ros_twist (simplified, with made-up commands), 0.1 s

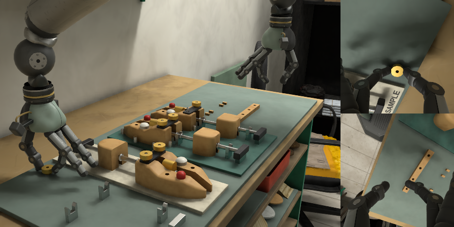R 379 -282 1037, 0 0 -100, 85 52 0, 31, tips 0 -25 145, 23 102 130, 0 23 146, -23 103 129. L 673 309 931, 0 0 -100, 97 26 0, 22, tips 0 21 145, 23 -102 130, 0 -19 146, -23 -99 132. Base. Camera 52 790 1320, 51 -79 -34, -84 -54 1

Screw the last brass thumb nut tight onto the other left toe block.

right_twist: {linear: {x: 0.000, y: 0.000, z: 0.000}, angular: {x: 0.00, y: 0.00, z: 0.00}}
right_gripper: {position: 0.031}
right_thumb: {thumb_x: 0.000, thumb_y: 0.000, thumb_z: 0.000}
right_index: {index_x: 0.000, index_y: 0.000, index_z: 0.000}
right_middle: {middle_x: 0.000, middle_y: 0.000, middle_z: 0.000}
right_ring: {ring_x: 0.000, ring_y: 0.000, ring_z: 0.000}
left_twist: {linear: {x: 0.000, y: 0.000, z: 0.000}, angular: {x: 0.00, y: 0.00, z: 0.00}}
left_gripper: {position: 0.005}
left_thumb: {thumb_x: 0.000, thumb_y: 0.000, thumb_z: 0.000}
left_index: {index_x: 0.000, index_y: 0.000, index_z: 0.000}
left_middle: {middle_x: 0.000, middle_y: 0.000, middle_z: 0.000}
left_ring: {ring_x: 0.000, ring_y: 0.034, ring_z: 0.024}
cmd_vel: {linear: {x: 0.000, y: 0.000}, angular: {z: 0.00}}
